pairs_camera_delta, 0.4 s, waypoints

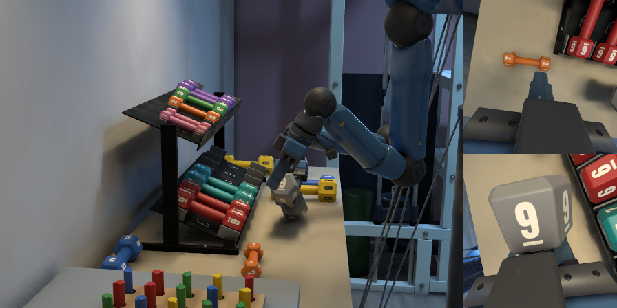R 158 134 1772, -19 88 -44, -95 -6 29, 38. L 101 70 1491, -48 85 24, 12 -20 97, 0. Base. Camera 587, 0 -98 -21

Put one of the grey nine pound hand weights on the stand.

R: position x=+10 y=-106 z=+52 rotation rx=-13.4 ry=+4.0 rz=+6.0 grip=-37 | L: position x=+0 y=+0 z=+0
